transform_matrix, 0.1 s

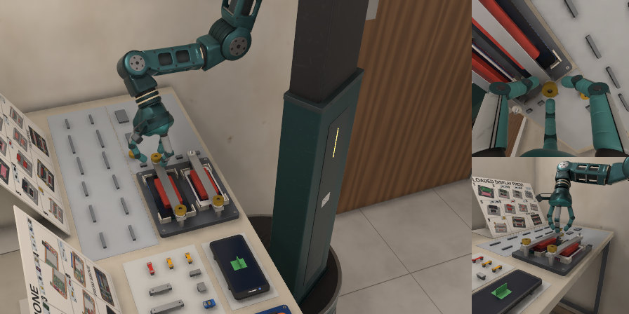R 165 342 66, -1 0 -100, 98 -22 -1, 44, tips 0 -30 152, 26 15 152, -26 15 152. Base. Camera -660 1200 1030, 43 -64 -63, -82 -58 3
matrix: 0.221 0.975 -0.006 0.165 0.975 -0.221 0.001 0.342 0.000 -0.006 -1.000 0.066; gripper: 0.044; thumb: 0.000 -0.030 0.152; index: 0.026 0.015 0.152; middle: -0.026 0.015 0.152
base: 0.000 0.000 0.000

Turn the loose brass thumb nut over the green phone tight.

matrix: 0.222 0.975 -0.003 0.163 0.975 -0.222 0.001 0.341 0.001 -0.003 -1.000 0.067; gripper: 0.039; thumb: 0.000 -0.027 0.152; index: 0.023 0.014 0.152; middle: -0.023 0.014 0.152
